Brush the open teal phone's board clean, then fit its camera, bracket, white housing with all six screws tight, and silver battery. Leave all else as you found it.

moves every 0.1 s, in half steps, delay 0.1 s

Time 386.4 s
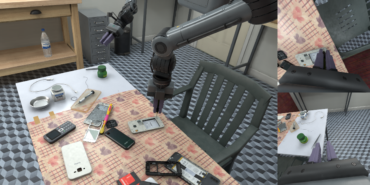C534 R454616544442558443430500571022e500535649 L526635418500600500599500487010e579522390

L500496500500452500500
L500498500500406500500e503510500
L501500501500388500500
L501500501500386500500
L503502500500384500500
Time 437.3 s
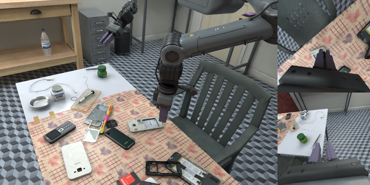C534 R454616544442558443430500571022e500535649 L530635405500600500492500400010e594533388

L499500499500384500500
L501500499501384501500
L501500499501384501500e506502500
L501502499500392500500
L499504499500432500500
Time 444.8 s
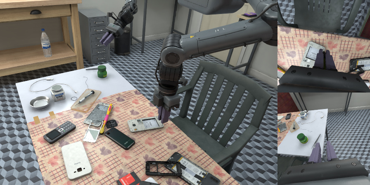C534 R454616543442557443430500571022e500535649 L530635405500600500531500405010e594534389

L504510504501620499500e492494500
L504512504500620500500e492492500
L504512504500618500500e494494500
L504512504500618500500e494492500
L504512504500618500500e494494500
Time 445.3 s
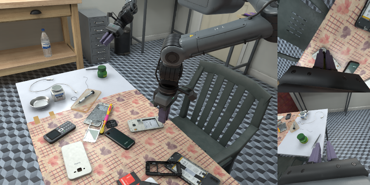C534 R454616543442557443430500571022e500535649 L530635405500600500428500431010e593531388

L504512504500620500500e494494500
L504512504500620500500e494494500
L504512504499618499500e492492500
L506512503499618499500
L506512503501618499500
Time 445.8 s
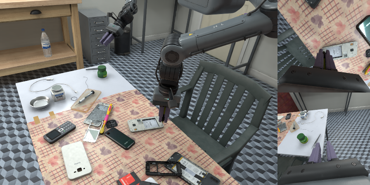C534 R454616543442557443430500571022e500535649 L530635405499600499406500534010e591529388

L506512503501618499500
L506512503500618500500
L506512503500620500500e492486500
L507512502499620499500
L506512503499618499500
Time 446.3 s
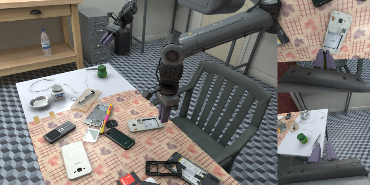C534 R454616543442557443430500571022e500535649 L530635405499600500479500598010e590526388

L506512503500618497500
L506512503501618499500
L504512502501618499500
L504512502500618500500
L506512503499618499500
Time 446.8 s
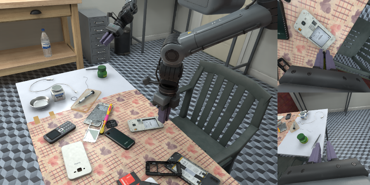C534 R454616543442557443430500571022e500535649 L530635405499600500584501553010e589523388

L506512503499610499500
L506512503501570499500
L506512503501526499500
hold
hold
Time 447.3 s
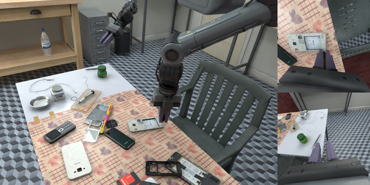C534 R453616543442557443430500571022e500535649 L530635405499600500600501503010e588522388

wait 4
L501506501
L500500500
L500498500
L500496500500492500500
L500496500500452500500
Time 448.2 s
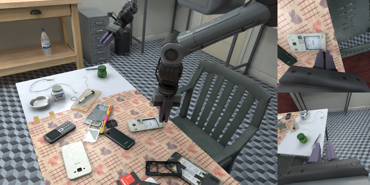C534 R454616544442558443430500571022e500535650 L530635405500600500600500506010e588522388

L501498499500408500500
L503500497500390500500
L503502500500388500500
L501500501500386500500
L500500500500386500500e503506500
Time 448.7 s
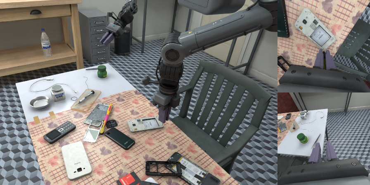C534 R454616544442558443430500571022e500535650 L530635405500600500559500581010e590525388

L500500500500388500500
L499500501500388500500
L501500501500386500500
L500500500500386500500
L500500500500386500500
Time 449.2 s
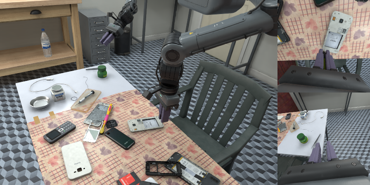C534 R454616544442558443430500571022e500535649 L530635405500600500447500585010e592529388

L499502501500386500500e499508501
L499502501500386500500
L499502501500396500500
L500504500500436500500
L500504500500478500500
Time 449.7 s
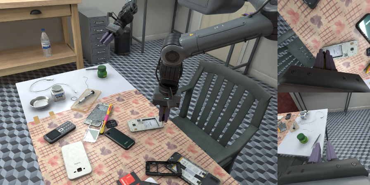C534 R454616544442558443430500571022e500535649 L530635405500600500400500508010e593531388

L501504501500496500500
L501504501500506500500
L503506503500544500500
L503506503500584500500e492490500
L504508502501600499500
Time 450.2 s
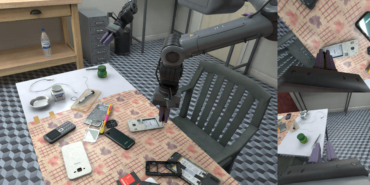C534 R454616544442558443430500571022e500535649 L530635405500600500407500537010e592530388

L504508502501604499500
L504510502500604500500
L504510502500604500500
L506510503500604500500e492488500
L503512503500604500500
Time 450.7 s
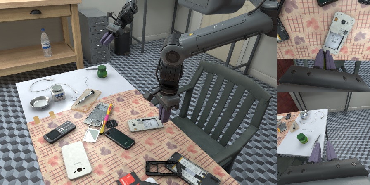C534 R454616543442557443430500571022e500535649 L530635405500600500470500595010e592529388

L503512503499604499500
L504512502499604499500
L504512502501604499500
L504512502501604499500
L503512503500604500500e490492501
